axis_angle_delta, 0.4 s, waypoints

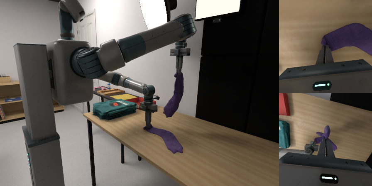R 709 -215 403, 0 0 -100, 6 -100 0, 4. L 520 -113 31, 0 0 -100, 6 -100 0, 4. Base. Camera -214 -867 512, 64 74 -22, 76 -65 0

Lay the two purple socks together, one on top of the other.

right position: 0.0 0.0 0.0; rotation: -0.70 -0.02 0.72 0.1; gripper: 0.4
left position: 0.0 0.4 -0.8; rotation: 0.01 0.01 1.00 3.0; gripper: 0.4
base: 0.0 0.0 0.0
